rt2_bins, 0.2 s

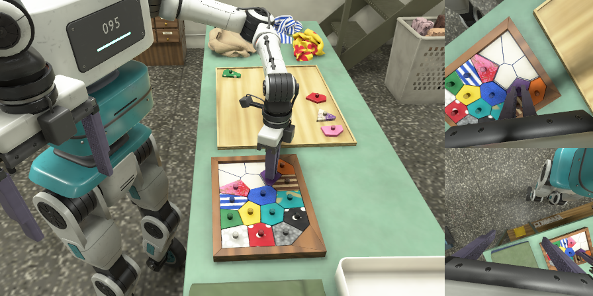R 299 -300 310, 0 0 -100, 0 100 0, 128. L 457 155 39, 0 0 -100, -4 100 0, 13. Base. Camera 662 -503 687, -36 68 -64, 89 46 -2

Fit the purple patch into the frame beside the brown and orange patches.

0 128 128 128 128 128 128 0 128 128 128 128 128 128 192 128 128 128
